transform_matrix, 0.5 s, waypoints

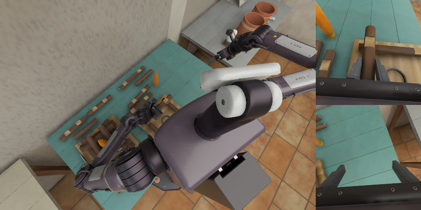R 360 -481 266, 43 5 -90, 3 -100 -4, 110. L 321 -56 93, 20 -72 -66, -96 -27 0, 29. Base. Camera 52 187 964, 30 -25 -92, -54 -84 5
right matrix: 0.902 0.033 0.430 0.360 0.012 -0.999 0.053 -0.481 0.431 -0.043 -0.901 0.266; gripper: 0.110
left matrix: 0.176 -0.963 0.202 0.321 -0.637 -0.268 -0.723 -0.056 0.750 -0.001 -0.661 0.093; gripper: 0.029
base: 0.000 0.000 0.000

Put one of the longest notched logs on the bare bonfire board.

right matrix: 0.902 0.033 0.430 0.361 0.012 -0.999 0.052 -0.482 0.431 -0.042 -0.901 0.265
left matrix: 0.167 -0.967 0.193 0.321 -0.634 -0.255 -0.730 -0.055 0.755 0.000 -0.655 0.059; gripper: 0.000
